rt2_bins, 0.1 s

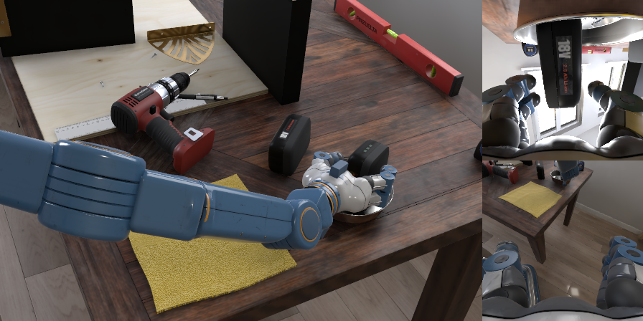R 393 -34 947, 34 81 -49, 94 -33 10, 115, tips 0 -72 116, 15 70 117, -15 70 117. L 609 527 868, 31 93 -21, -95 31 -5, 65, tips 0 44 116, 15 -43 118, -15 -43 117. Camera 642 -267 1546, -21 72 -66, 95 32 4

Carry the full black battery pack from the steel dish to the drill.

0 128 128 128 128 128 128 0 128 128 128 128 128 128 128 128 128 129 132 127 128 128 128 122 128 128 128 128 127 128 128 127 128
